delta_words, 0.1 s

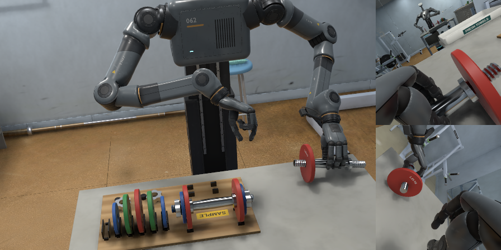R 117 726 1299, 6 91 -41, 97 -14 -18, 8, tips 17 29 123, 25 63 125, 6 44 75, -13 40 66. L 394 881 1344, -14 96 -25, -14 23 96, 23, tips 17 -26 124, 25 -65 125, 6 -66 123, -14 -67 121. Base. Camera 1775, -4 46 89, 100 9 0

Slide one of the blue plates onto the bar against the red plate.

R left 69 up 1 near 14 tipright 3 close 1t500500500i500501500m500500499r500500499 L left 1 up 4 away 1 tipleft 1 close 15t505470489i499516494m500510496r500501499 B500500500
